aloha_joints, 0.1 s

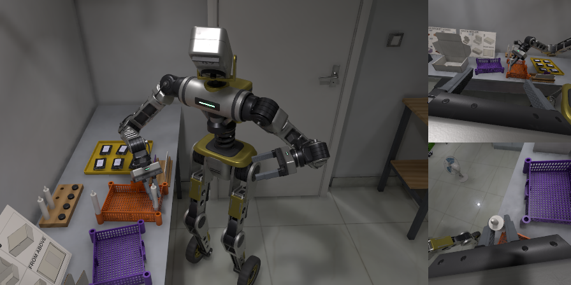R joints 30 36 -44 119 -124 71 -9, 414 -48 148, 28 58 -77, 90 -43 0, 21. L joints -30 36 65 132 -55 83 -53, 275 310 345, 56 -79 -27, -83 -54 -14, 110. Torso joints 472. Base. Camera 1125 687 1070, -70 -45 -56, -54 84 -1
[-0.531, 0.626, 1.126, 2.303, -0.967, 1.446, -0.932, 1.00, 0.530, 0.631, -0.763, 2.077, -2.167, 1.235, -0.156, 0.19, 0.472, 0.000, 0.000, 0.000]

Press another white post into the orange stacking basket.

[-0.531, 0.625, 1.126, 2.303, -0.967, 1.446, -0.933, 1.00, 0.522, 0.597, -0.787, 2.030, -2.197, 1.203, -0.171, 0.00, 0.472, 0.000, 0.000, 0.000]
